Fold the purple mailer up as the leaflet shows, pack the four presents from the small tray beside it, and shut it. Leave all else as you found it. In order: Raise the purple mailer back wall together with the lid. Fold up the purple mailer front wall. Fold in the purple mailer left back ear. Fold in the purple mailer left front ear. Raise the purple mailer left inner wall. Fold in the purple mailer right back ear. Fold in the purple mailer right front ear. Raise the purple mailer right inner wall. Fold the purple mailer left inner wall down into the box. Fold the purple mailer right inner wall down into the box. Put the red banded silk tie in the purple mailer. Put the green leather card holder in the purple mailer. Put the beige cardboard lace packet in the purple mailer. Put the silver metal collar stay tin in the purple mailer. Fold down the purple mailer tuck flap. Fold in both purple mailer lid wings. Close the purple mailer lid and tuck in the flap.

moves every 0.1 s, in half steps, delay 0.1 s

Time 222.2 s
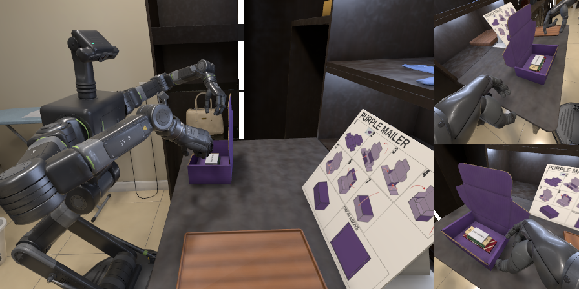C523 R479589446494585553599500512036t515512625i515581626m507544574r490541566l479539559e407566358 L488587553477594475426500567041t515481624i523426626m506425625r490460566l478461560e419563621

R489496499500500500500 B460500501
B453500501
B453500501
B464500501
B481500501
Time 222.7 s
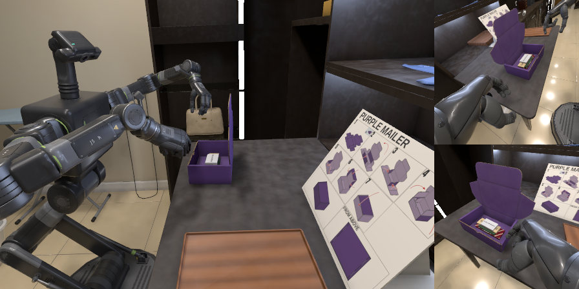C523 R458589448494585553599499512036t515512625i515581626m507544574r490541566l479539559e388566360 L468586555478594475426501567041t515481624i523426626m506425625r490460566l478461560e399563623

hold
hold
hold
R492494500
hold
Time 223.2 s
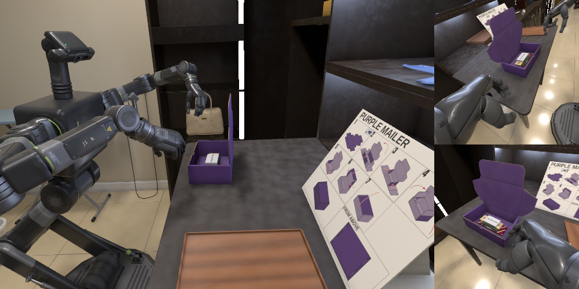C523 R457590449493585553599501512036t515512625i515581626m507544574r490541566l479539559e385567360 L466587555477594475426499567041t515481624i523426626m506425625r490460566l478461560e395563623

hold
hold
hold
hold
hold
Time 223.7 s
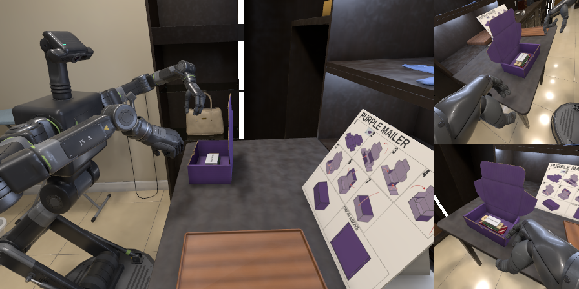C523 R455589449493585553599500512036t515512625i515581626m507544574r490541566l479539559e384566360 L465587555477594475426500567041t515481624i523426626m506425625r490460566l478461560e395563623

Lt500501500i500499500
Lt500506501i499492501m499507497
Lt500516501i497482501m498524482
Lt500524500i494475499m499528465
Lt501522499i495478497m501521459
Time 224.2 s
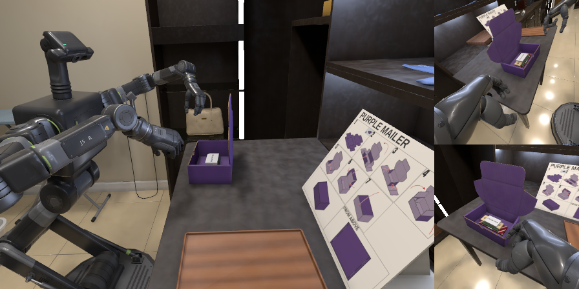C523 R455589449493585553599500512036t515512625i515581626m507544574r490541566l479539559e384566360 L465587555477594475426500567047t515488625i522417627m505435620r490460566l478461560e395563623

Lt500516498i495487497
Lt500508498i497494498m501503484
Lm500501493
hold
Lm500500498
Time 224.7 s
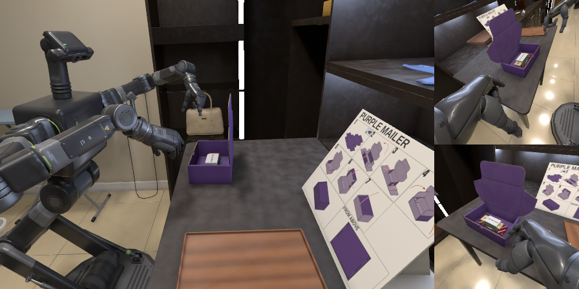C523 R455589449493585553599500512036t515512625i515581626m507544574r490541566l479539559e384566360 L465587555477594475426500567071t515512623i515394624m506456576r490460566l478461560e395563623

hold
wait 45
Re500502500 Le504510499
Re500502500 Le506520498
Le506526498
Le508524498
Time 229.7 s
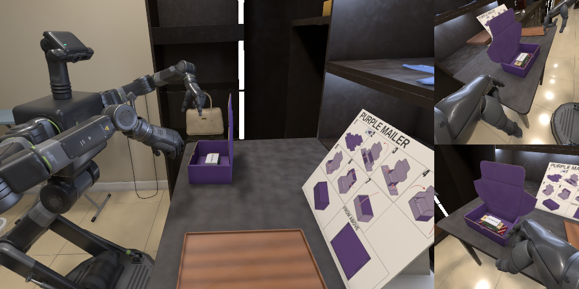C523 R455589449493585553599500512036t515512625i515581626m507544574r490541566l479539559e384567360 L465587555477594475426500567072t515512623i515394623m506456574r490460566l478461560e396565623

Le508528498
Le513526494
Le511526495
Le509528496
Le514530492
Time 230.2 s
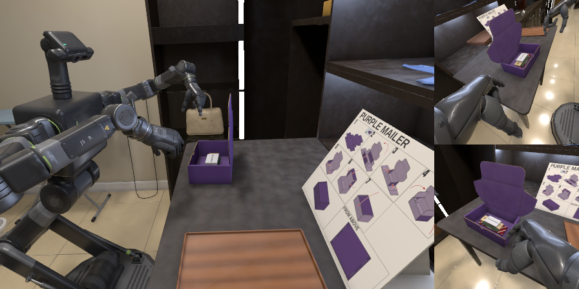C523 R455589449493585553599500512036t515512625i515581626m507544574r490541566l479539559e384567360 L465586555477594475426500567072t515512623i515394623m506456574r490460566l478461560e398572622

Le513532493
Le516532490
Le517536487
Le517530487
hold
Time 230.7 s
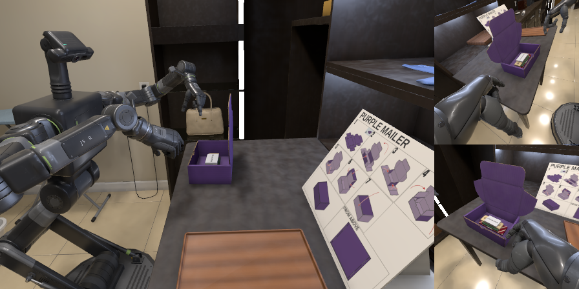C523 R455589449493585553599500512036t515512625i515581626m507544574r490541566l479539559e384567360 L465586555477594475426500567072t515512623i515394623m506456574r490460566l478461560e402580620

hold
hold
hold
hold
R522504506506506500500t500502500i500498500 L498486468496486493500t500491502i500511502
R549512512513512501500t500506499i500494499m500500499r500500498l500500499 L500474436492472486500t500485502i500516502
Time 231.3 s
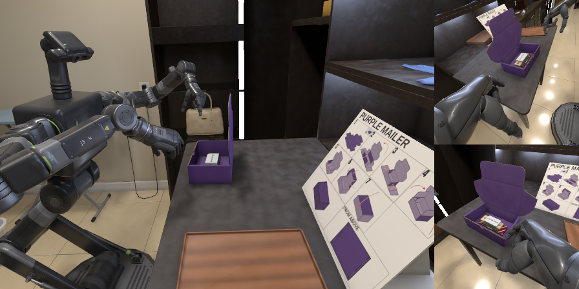C523 R455589449494585553599500512036t515512625i515581626m507544574r490541566l479539559e384567360 L465586555478594475425500567072t515512623i515394624m506456574r490460566l478461560e403582619

R562516515516514500500t500502500i500498500m499500500r499500500l501500500 L499466418491466482500t500485501i500516501
R562516515516516500500t500499500i500501500 L501466417491464482500t500489500i500512500
R562514515516516498500i500503500m500500501r500500501l500500501 L501468417491464482500t500491499i500512500
R560516515514516498500e536508519 L499468418491466482500t500489500i500512500
R560516515516516500500e537508521 L498468416489466482500t500488500i500512500
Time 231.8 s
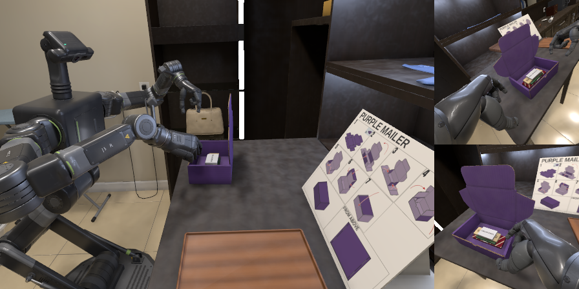C523 R472593453501576564600499499034t515513624i515580625m506544574r490540566l479539560e393570364 L466579534501594465410517541040t515492624i515418625m506456574r490460566l478461560e406581617

R557516514515514500500e532510518 L499468418491466482500t500489500i500507500
R535524501510510499500 L507468417505476480500t500491500i500505500
R511526489 L518466419519488478500t500500499i500504500
R496524485 L522468418527492476500t501491498i501514497m500500498r500500498l500500498
R496512493 L522468418529494476500t500498500i500502500m500500501r500500499l500501500
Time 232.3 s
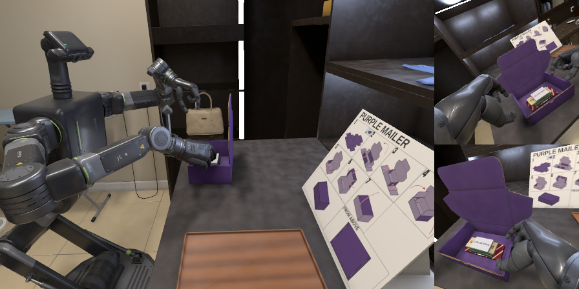C523 R481599454506571570600500491034t515513624i515580625m506544574r490541566l478539560e398573367 L470571514524592471408532524022t515480624i515429625m506456574r490460566l478461560e424578603

R496508501 L524466419531494475500t500492499i500506499m500500499l501500500
R499506502 L531462421529494476500t501484497i502513497m500500498r500500498l501500498
R498506501 L543454427521494478500t500501501i500497501m500500501r500500501l501500500
R498506501 L555446436515496479500i499492501m500500502l500500501
R496506501 L565440450508498483500i498488502e515458440
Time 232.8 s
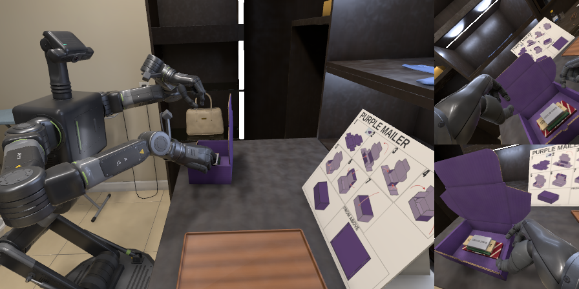C523 R481602453506571570600500491034t515513624i515580625m506544574r490541566l478539560e397574366 L480561495543590494414543528007t516470623i516438624m506457573r490460565l479461558e439565578

R497506503 L572440460502500485500e509464454
R499508502t499500500 L581452470497500488500
R499508502 L581472479497502490500
R499508502 L557488487
Rt497500500 L524496498
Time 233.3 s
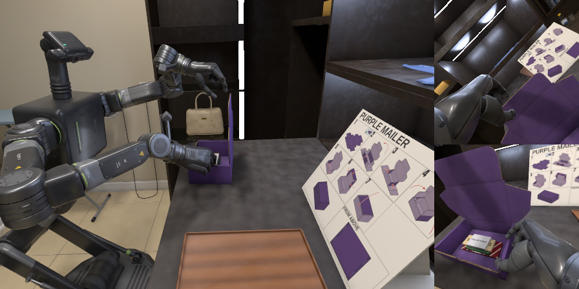C523 R481603453507570571600499491034t517513624i516580625m506544574r490541566l478539560e397575366 L499550485552585496419551529018t515476625i515430625m506456575r490460566l479461560e442558565

Rt497501500i499501501 L503498503498500499500
Rt496501500i498501501
hold
Ri498501500
Rt496501499 L499498504
Ri498501499 L500498506
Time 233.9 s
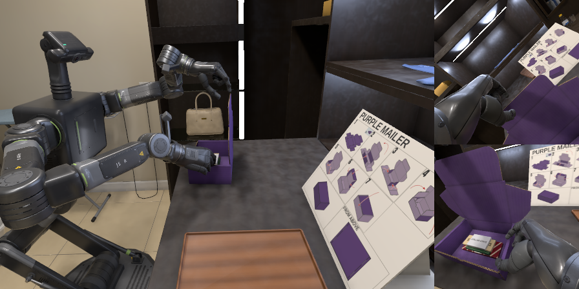C523 R481602454507570571600499491034t516513625i515580626m506544574r490541566l478539560e397575366 L501550485553585495419552529018t515476625i515430625m506456575r490460566l479461560e443558564

Rt495501499
Rt495501500
hold
hold
Rt495501500 L502504501
L509514502
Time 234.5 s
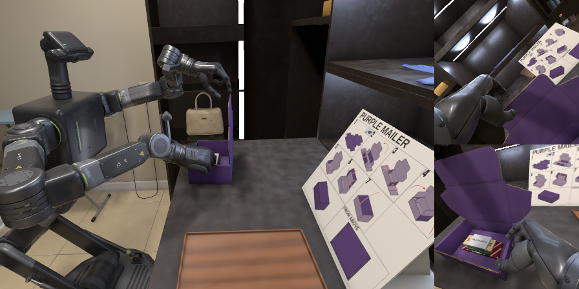C523 R481602454507570571600499491034t516513624i515580625m506544574r490541566l478539560e397575366 L501550486553585495419552529018t515476625i515430625m506456575r490460566l479461560e443558564

L511520501
L511520501
Ri499501500 L510518499
Rt494501500 L511518501
L506510500
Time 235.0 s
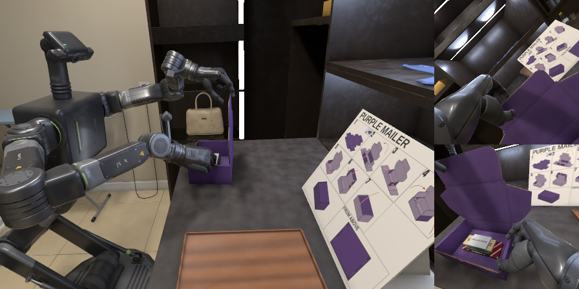C523 R481602454507570571600499491034t516513624i515580625m506544574r490541566l478539560e397575366 L504555485553585495419552529018t515476625i515430625m506456575r490460566l479461560e443561565

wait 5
L498498501
hold
Rt493501499
hold
hold
Lt500493500i500505500
hold
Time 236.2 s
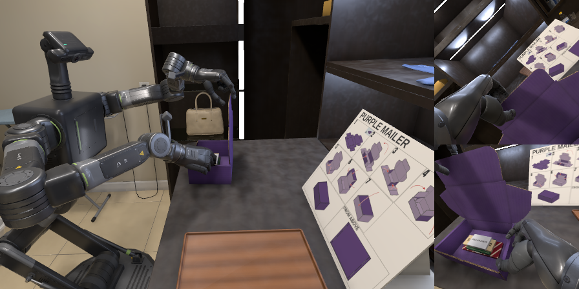C523 R481602454507570571600500491034t515513624i515580625m506544574r490541566l478539560e397575366 L504556485553585495419552528018t515476625i515430625m506456575r490460566l479461560e443562565

Lt500493500i500505500
Lt500494500i500505500
Ri500501501 Lt500495500i500505500
Lt500495500i501505500
Lt500494500i501505500
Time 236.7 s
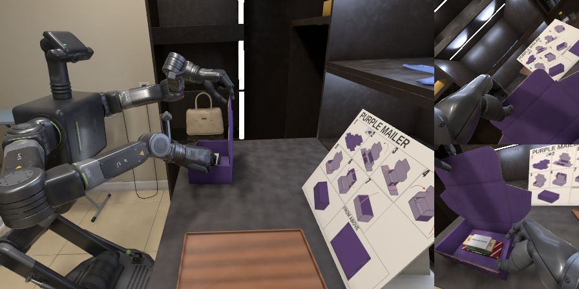C523 R481602454507570571600500491034t515513624i515580626m506544574r490541566l478539560e397575366 L504556485553585495419552528004t515466625i515438626m506457574r490460566l479461560e443562564

Lt500494500i501505500
Lt500494500i500505500
Ri499501499 Lt499495500i500506500
Lt500493498i501506498m500500499r500500499l500500499
Rt492501500 Lt501487495i502513495m500500497r500500497l500500497
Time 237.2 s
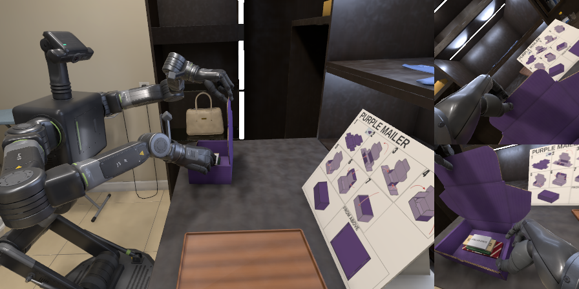C523 R481602454507570571600500491034t515513624i515580626m506544574r490541566l478539560e397575366 L504556485553585495419552529000t515461626i516442627m506457574r490460566l479461560e443562564

Lt502481492i503518492l501500497
Rt492500500 Li503516493m500500497r500500497
Lt501481492i503517493m500500497r500500497l501499498
L494498502499500498500t501482493m500500497l501500498
L482500503499500490500m500500497r500500497l500500498
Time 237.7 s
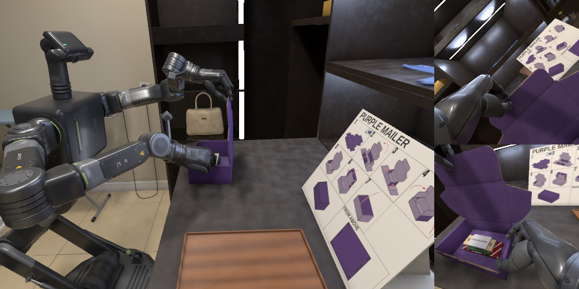C523 R481602454506570571600500491034t515513625i515581625m506544574r490541566l478539560e397575366 L504557485553585495419552528000t516459624i516444625m506456570r490460562l479460556e443562564

L470502504497500480500m500500497r500500497l500500498
L462504506497500474500e495518528
L460506506497500474500m500500497r500499497l500499498e495516526
Rt492500499 L462510506499500471500e495520526
L466516505498500469500m500500497l500499498
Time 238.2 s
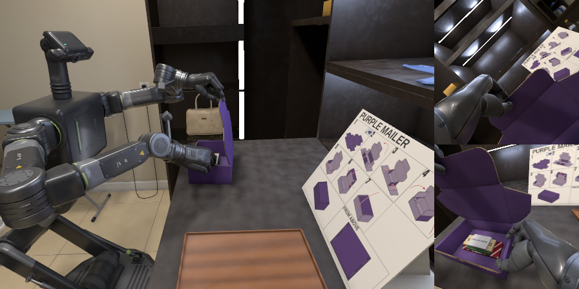C523 R481602454506570571600500491034t515513625i515581625m506544574r490541566l478539560e397575366 L497558486567574494430566527000t516459624i516444625m506456566r490459558l479460553e442565569

L470524504498500469500
Ri500500501 L476530504497500472500m500499498r499499499l500499499
L488538503498502478500
Ri500499500 L502544501499500482500
L513548501500500484500t501488495r500498499
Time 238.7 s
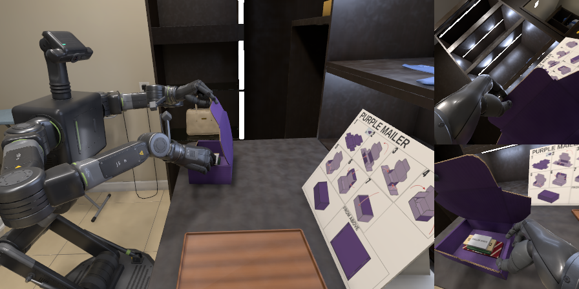C523 R481602454507570571600500491033t515514624i515581626m506544574r490541566l478539560e397575367 L491561486583555492449582526000t515454623i516441626m507455563r490458556l478458551e441573574

L518554499500500485500t501491496
Rt493498499 L520554499501500487500t501494498e495534505
Ri500499500 L522552498499500490500e495530503
Rt493498499 L522546498499500490500t501490497e496528501
L520542499500500492500t501487495
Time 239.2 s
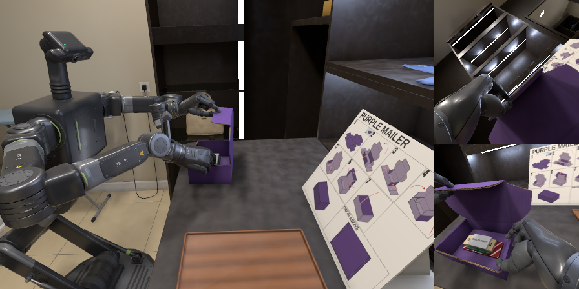C523 R481602454507570571600500491033t515514624i515580625m506544574r490541566l478539560e397575367 L494570486590542491461589524000t516456624i516442626m507455563r490457556l478458551e440582575

L520542499502500491500
Rt492498500 L522542498500500494500
L526546497501500496500
L526542497501498498500t499485494i504523492
L520534497
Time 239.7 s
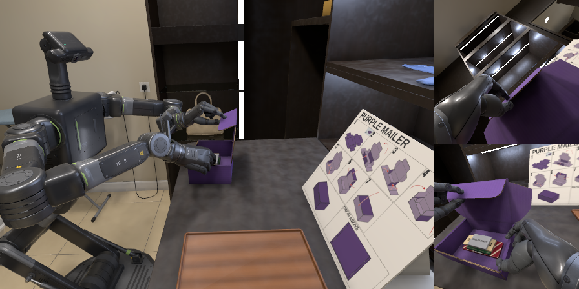C523 R481602454507570571600500491033t515514624i515580625m506544574r490541566l478539560e397575367 L499577486594533491470593523000t517458625i515437627m507455563r490457556l478458551e439588575

hold
Rt492497500 Lt498486494i505527490
Ri499500500
hold
Rt492497499 L497516497t498493498i500515496
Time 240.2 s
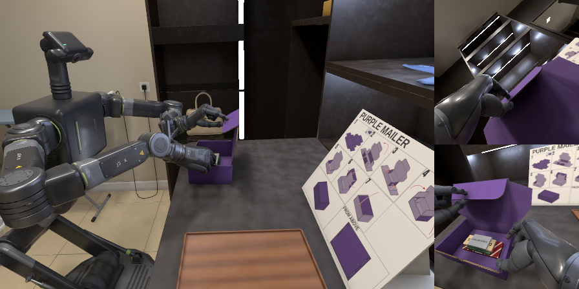C523 R481602454507570571600500491033t515514625i515580625m506544574r490541566l478539560e397575367 L501578486595531492472593522000t518458625i518435628m506455563r490457556l478458551e439590575

Rt493497499i500501500 L489514497t499499500i498501500
L481512499t499500500i498499500e499494504
L478506502t500501500i499499500
Rt493498499 L476500502t499502500i499500499
L476500502t500503500i500500499
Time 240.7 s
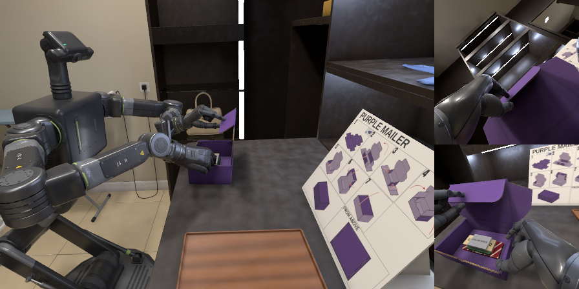C523 R481602454507570571600500491034t515513624i515580625m506544574r490541566l478539560e397575367 L496579486594533491470592523002t517459625i515431628m506455563r490457556l478458551e439590575

L478498502t499510500i500499498m500502503r500502504l501502502
L478498502t499515500i500496497m500502505l501502503
Rt493499500 L476498504t499518499i500492496m500501509r500502507l500502506
L472498505i501493497m500500506r500500504l500500504
L466502511t500508500m500499505r500500504l500500502e496500509
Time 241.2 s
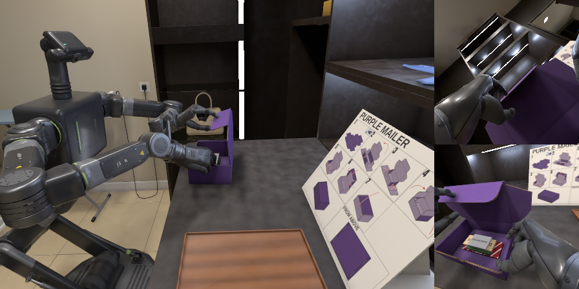C523 R481602454507570571600500491034t515513624i515580625m506544574r490541566l478539560e397575367 L490579487594534492469592524022t515476625i514421624m507457570r490459561l478461556e438590576

Ri500502500 L455508518t500503500i501501499m500500503l501500502e494500516
L447512526i501504500r500500502l500500502
L444514529i501505501m500500501r500500502
R498504499 L455510535496504507500i500505501l500500502
R498498499 L473504538488510518500i499504502r500501501
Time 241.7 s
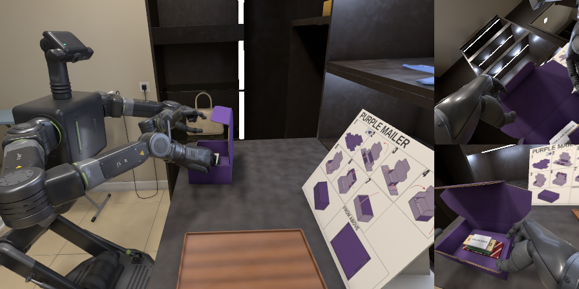C523 R481602454506570571600500491034t515513624i515581625m506544574r490541566l478539560e397575367 L478582492594534491469592524027t515481624i516422624m506457574r490459565l478460559e436592580

R498490501t493499499 L488498542482514525500r500501501
R498486501 L493498543479514530500e465480565
R498482494501500498500t497500500i500499500 L491498544479516530500
R500480484504502499500 L491498544479516530500
R499478473506502498500t503500501 L491500544479516530500
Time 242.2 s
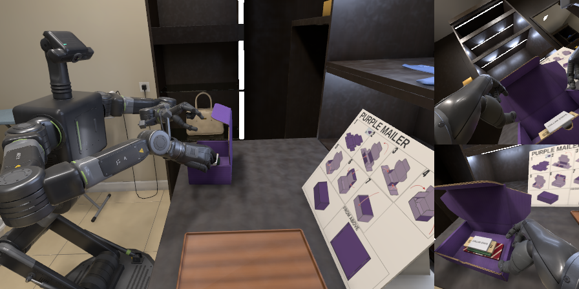C523 R481600453507570571600500491035t509512624i515581625m506544574r490541566l478539560e397574366 L475583502581552473450586515025t515481624i515425626m507457574r490460566l478461560e428590595

R500480467508504498500t505501500 L493498543479516530500
R501482465510504497500t505501500 L493498543479516530500
R501482465510504499500 L497500544479516530500
R501480467510502499500t502500500 L499500544479514530500
R501482465510504499500 L505500542479512530500
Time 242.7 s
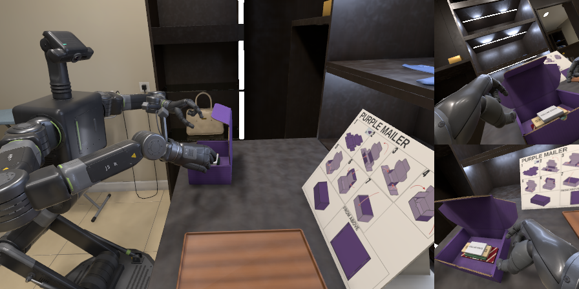C523 R482595445510565576599500487034t514513624i515581625m506544574r490541566l478539560e391574363 L473584512560564453430571508025t515481624i515425626m507457574r490460566l478461560e413584612

R501482467510504497500 L508498539479512530500
R501480465508504498500 L512498538479512530500
R503480466508504498500 L516498537478510533500
R506480467510504499500 L522498536478508533500
R509480471512504499500 L530496534477506531500
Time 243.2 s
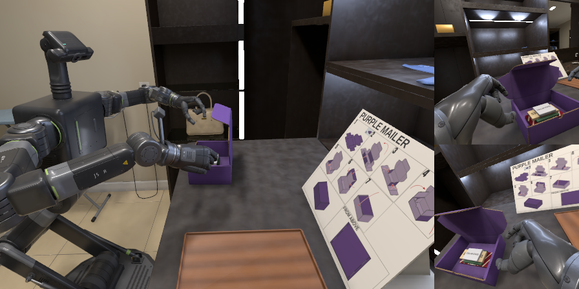C523 R483590436513558580599499484034t515513624i515581625m506544574r490541566l478539560e386574361 L475584521537567435414551504025t515481624i515425626m507457574r490460566l478461560e400578621

R512478474512504499500 L535496532477506531500
R517474479510504497500e500496500 L537496532478504533500
R524474488510504497500e507494502 L539496531478504533500
R526476497510504497500 L543496528478504533500
R530480504508504498500 L546496525478502533500
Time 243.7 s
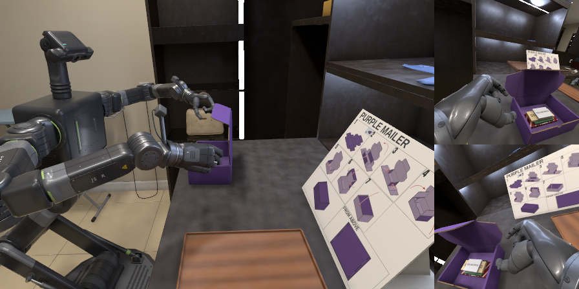C523 R488584431517550585598500481034t515513624i515581625m506544574r490541566l478539560e385574361 L484583528516560422403526500025t515481624i515425626m507457574r490460566l478461560e398575622

R531478506508504498500 L551492520478502533500e533498483
R529478509508504498500 L559490513477500531500e541500477
R529480509508504498500 L572482498477498523500e553506467
R529480509508502498500 L585478476481494513500e570504453
R522484506506502498500 L570480469489492505500
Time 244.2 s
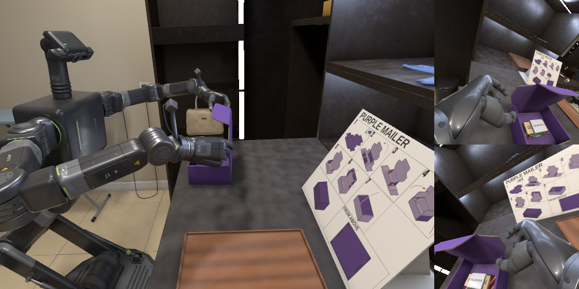C523 R496580433520544587597500478034t515513624i515581625m506544574r490541566l478539560e391574363 L500580531502545411400501498025t515481624i515425626m507457574r490460566l478461560e408575617

L538486480
R500494500
L494496502
hold
hold
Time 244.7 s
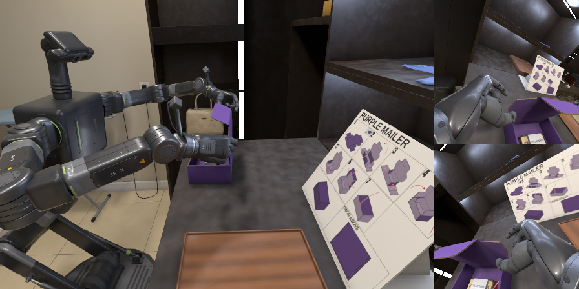C523 R498578434521542588597500477034t515513624i515581625m506544574r490541566l478539560e394574365 L507578527504542410400500495025t515481624i515425626m507457574r490460566l478461560e415575611

hold
R500500500 L499500498
hold
hold
L498498501
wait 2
